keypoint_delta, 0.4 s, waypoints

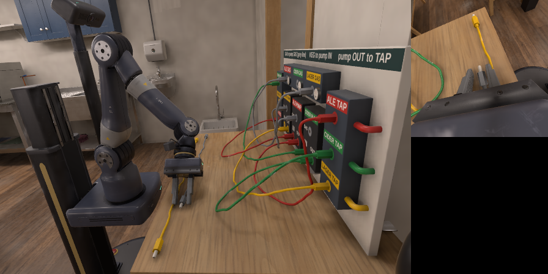R -106 385 556, -9 71 -70, -99 1 14, 30. Base. Camera 404, -3 34 94, 99 10 0

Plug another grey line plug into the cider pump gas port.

R504501520499501501499500501 B500500500
